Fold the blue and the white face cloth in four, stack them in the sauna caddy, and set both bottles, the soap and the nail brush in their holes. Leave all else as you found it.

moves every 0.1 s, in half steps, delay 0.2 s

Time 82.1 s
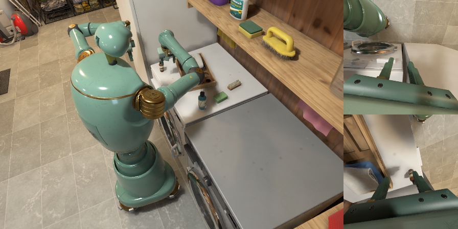C550 R468720539494596526402500479062e508689463 L408718557500600500480500598039e335664557

R451512558512500501500
R477504527
R497500508504500501503
hold
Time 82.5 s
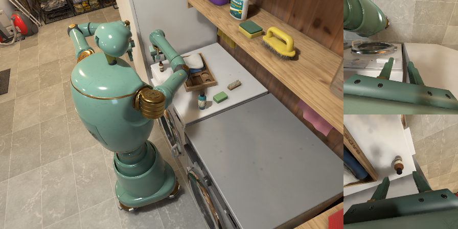C550 R455724554493594532402500478062e491690473 L408718557500600500480500598039e335664557

hold
hold
hold
R501530498498500499491
R502562501498500499478
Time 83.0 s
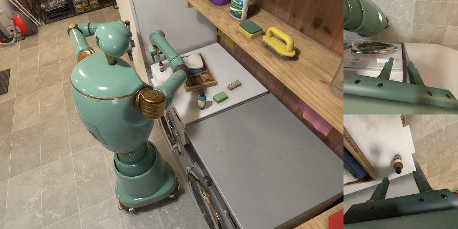C550 R455724554492594534402500478065e491691474 L408718557500600500480500598039e335664557

R502576501
R503566500500500500494
R501540498
R500516500501500498462
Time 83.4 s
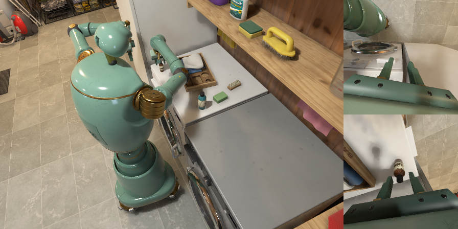C550 R456734555493594533402500478043e489696473 L408718557500600500480500598039e335664557

R500502500
R501502498500500500500
hold
R501496498
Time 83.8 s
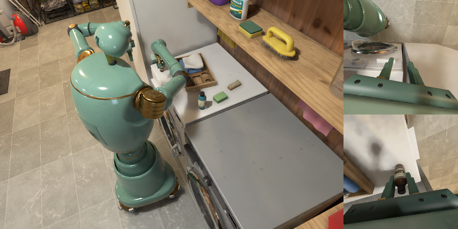C550 R456739555493594533402501478029e489699472 L408718556500600500480500598039e335664557

R501470498
R506438495
R532424481
R564428466
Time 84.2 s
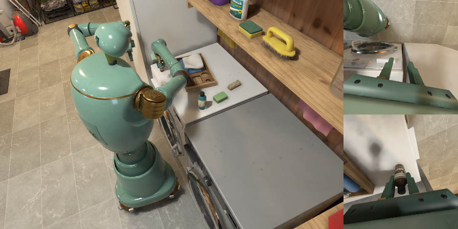C550 R456737555493594533402500478029e489698472 L408718557500600500480500598039e335664557

R592446452
R608462444
R613480440
R616488440
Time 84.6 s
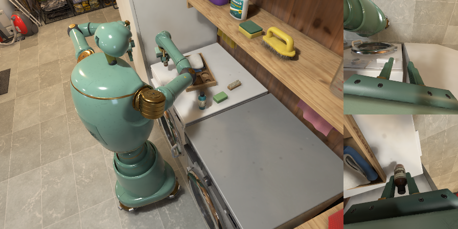C550 R467723549493594534402501478029e500693468 L408718556500600500480500598039e335664557

R614494439
R616498437e557512425
R617500438e550514425
R617504438e544512425
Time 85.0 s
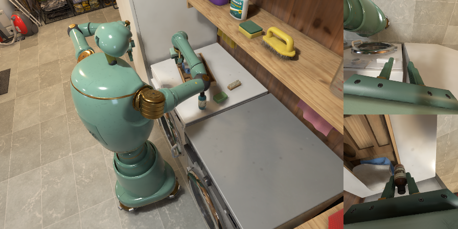C550 R491720536493594533402500478029e516693454 L408718556500600500480500598039e335664557

R616514437
R610522441
R596526450
R576524460
